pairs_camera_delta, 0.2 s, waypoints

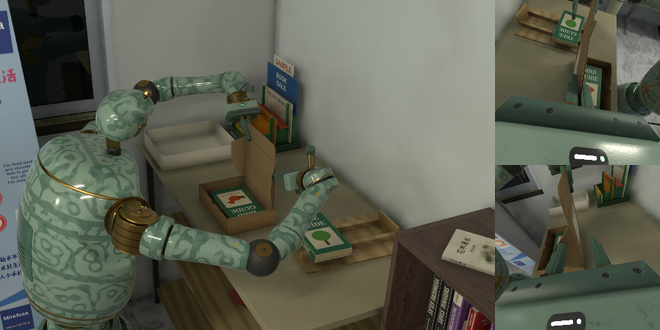R 113 29 1865, -42 -10 90, 89 -20 40, 44. L 10 -91 2026, 32 89 -33, -90 18 -39, 2. Base. Camera 1877, 2 -89 -46

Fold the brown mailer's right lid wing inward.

R: position x=-20 y=-10 z=+18 rotation rx=+0.5 ry=-0.1 rz=-0.4 grip=+1 | L: position x=+2 y=+0 z=+0 rotation rx=+0.5 ry=-0.6 rz=-0.4 grip=-2 | base forward=+0 left=+0 turn_left=+0.0
